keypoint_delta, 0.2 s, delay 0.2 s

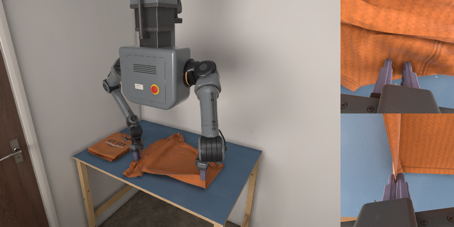R 175 813 1071, 0 100 0, 36 0 93, 3. L -242 878 1383, 0 100 0, -54 0 -84, 20. Base. Camera 892, 0 37 93, 100 1 0

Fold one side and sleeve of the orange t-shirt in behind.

R500511468498501505499501495 L500503500 B500500500
